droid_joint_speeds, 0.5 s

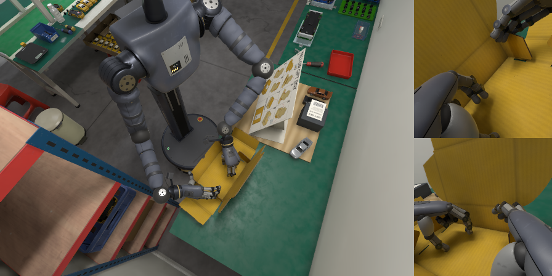R joints 2 13 20 84 78 -81 -27, 458 -228 871, -12 79 -60, 95 27 15, 96, tips 18 -37 106, 21 130 107, 4 130 108, -11 130 105, -31 125 83. L joints 65 9 -115 86 5 -47 107, 491 -109 824, 11 -24 -96, -91 37 -20, 54, tips 15 -13 124, 24 -81 125, 6 -81 125, -10 -40 66, -21 -39 59. Torso joints 792. Base. Camera 648 -331 1815, -32 25 -91, 72 70 -6

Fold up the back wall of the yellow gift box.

[0.04, 0.01, -0.01, -0.02, -0.01, -0.01, 0.03, 0.00, 0.004, 0.025, 0.022, 0.000, -0.033, 0.026, 0.000, -0.031, 0.026, 0.010, -0.021, 0.017, 0.005, -0.021, 0.023, 0.00, 0.00, 0.00, 0.00, 0.00, 0.00, 0.00, 0.43, 0.000, 0.000, 0.000, 0.000, 0.000, 0.000, 0.000, 0.000, 0.000, 0.000, 0.000, 0.000, 0.000, 0.000, 0.000, 0.000, 0.000, 0.000, 0.000]
